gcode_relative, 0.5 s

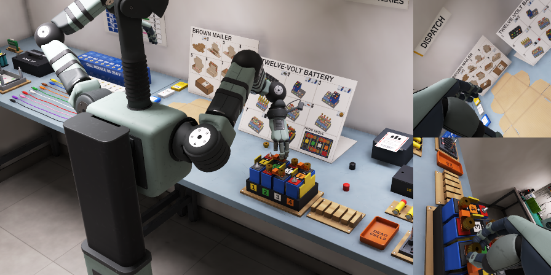R 464 -196 127, 0 -1 -100, -77 -63 0, 13, tips 13 27 105, 20 52 105, 6 54 105, -9 36 47. L 435 360 400, 0 0 -100, -100 0 0, 81, tips 13 10 103, 18 -89 104, 3 -89 105, -11 -90 102. Base. Camera -854 -1016 1087, 66 57 -50, 63 -78 -6

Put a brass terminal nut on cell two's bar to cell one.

T1 G91 G1 X-1.2 Y-0.9 Z-0.3 A0.1 B-0.1 C-59.0 S0.2
T2 G91 G1 X0.1 Y-0.4 Z0.1
